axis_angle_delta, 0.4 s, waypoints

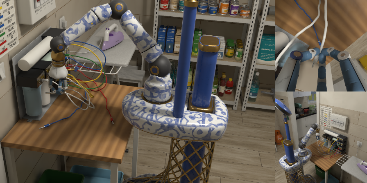R 535 128 201, 5 0 -100, -12 99 -1, 1, tips 0 -12 146, 8 4 145, -2 4 142. Base. Camera -91 1597 1075, 14 -87 -48, -98 -18 4

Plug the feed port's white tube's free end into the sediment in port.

position: 1.4 -3.6 2.6; rotation: 0.01 0.04 -1.00 8.2; gripper: 0.1; thumb: 0.0 1.4 -0.7; index: -1.4 -0.8 -1.0; middle: 0.9 -0.8 -0.6
base: 0.0 0.0 0.0
